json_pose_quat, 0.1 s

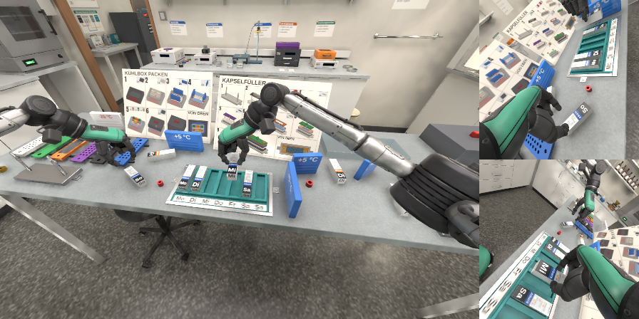R 512 45 998, -1 -1 -100, 6 100 -1, 11, tips 15 29 124, 16 64 125, 7 45 62, -10 43 56, -22 41 51. L 533 407 971, -1 -1 -100, -64 77 0, 17, tips 15 -24 124, 15 -70 125, 7 -43 74, -10 -40 66, -22 -39 59. Base. Head 3 36. Camera 126 5 1342, 75 4 -66, 5 -100 0
{"right": {"position": [0.512, 0.045, 0.998], "rotation": [0.007, -0.028, -1.000, 0.007], "gripper": 0.011, "thumb": [0.015, 0.029, 0.124], "index": [0.016, 0.064, 0.125], "middle": [0.007, 0.045, 0.062], "ring": [-0.010, 0.043, 0.056], "little": [-0.022, 0.041, 0.051]}, "left": {"position": [0.533, 0.407, 0.971], "rotation": [0.005, 0.340, -0.940, 0.002], "gripper": 0.017, "thumb": [0.015, -0.024, 0.124], "index": [0.015, -0.070, 0.125], "middle": [0.007, -0.043, 0.074], "ring": [-0.010, -0.040, 0.066], "little": [-0.022, -0.039, 0.059]}, "base": [0.000, 0.000, 0.000], "head": [0.051, 0.627]}

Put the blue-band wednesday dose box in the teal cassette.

{"right": {"position": [0.516, 0.085, 0.970], "rotation": [0.003, -0.036, -0.999, 0.003], "gripper": 0.000, "thumb": [0.017, 0.043, 0.121], "index": [0.017, 0.053, 0.122], "middle": [0.007, 0.045, 0.063], "little": [-0.021, 0.041, 0.051]}, "left": {"gripper": 0.018, "index": [0.015, -0.069, 0.125], "middle": [0.007, -0.044, 0.074], "ring": [-0.010, -0.041, 0.066], "little": [-0.021, -0.039, 0.059]}}
